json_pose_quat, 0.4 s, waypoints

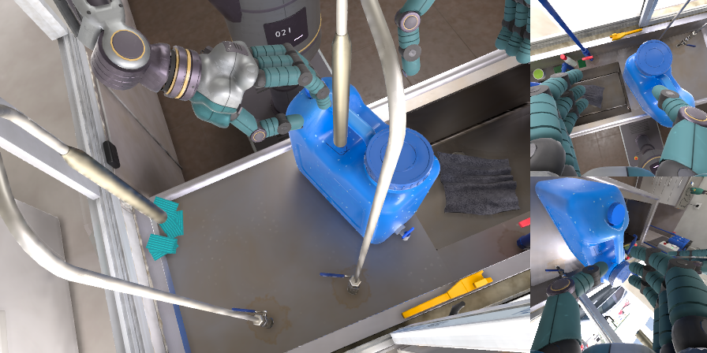R 679 -134 464, 17 73 -66, -19 68 70, 46, tips 0 -39 232, 37 36 234, 0 36 234, -37 36 235. L 744 158 521, 49 -13 -86, -25 -97 0, 151, tips 0 91 232, 37 -88 235, 0 -88 235, -37 -87 235. Camera 1098 -251 1128, -42 -1 -91, 35 92 -17
{"right": {"position": [0.679, -0.134, 0.464], "rotation": [0.118, -0.054, 0.910, 0.393], "gripper": 0.046, "thumb": [0.000, -0.039, 0.232], "index": [0.037, 0.036, 0.234], "middle": [0.000, 0.036, 0.234], "ring": [-0.037, 0.036, 0.235]}, "left": {"position": [0.744, 0.158, 0.521], "rotation": [0.034, 0.956, -0.123, 0.263], "gripper": 0.151, "thumb": [0.000, 0.091, 0.232], "index": [0.037, -0.088, 0.235], "middle": [0.000, -0.088, 0.235], "ring": [-0.037, -0.087, 0.235]}}

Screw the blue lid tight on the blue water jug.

{"right": {"position": [0.678, -0.135, 0.465], "gripper": 0.045, "thumb": [0.000, -0.038, 0.232], "middle": [0.000, 0.035, 0.234]}, "left": {"position": [0.742, 0.157, 0.522], "rotation": [0.034, 0.956, -0.123, 0.262], "gripper": 0.150, "middle": [0.000, -0.089, 0.235]}}
